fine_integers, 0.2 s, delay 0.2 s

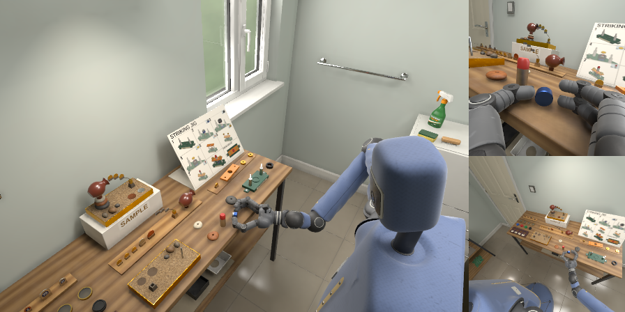R 643 -263 22, 91 41 -2, 41 -91 12, 39, tips 0 -32 158, 15 29 160, -15 30 160. Base. Camera 120 515 995, 45 -68 -58, -83 -55 0
64260,-26335,2184,-20330,-5622,-20369,3869,0,-3151,15817,1517,2932,15996,-1517,3003,15987,0,0,0

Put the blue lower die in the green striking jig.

64132,-26198,2244,-20330,-5622,-20368,2294,0,-2308,15816,1517,2483,15996,-1517,2287,15986,-5,-5,-5
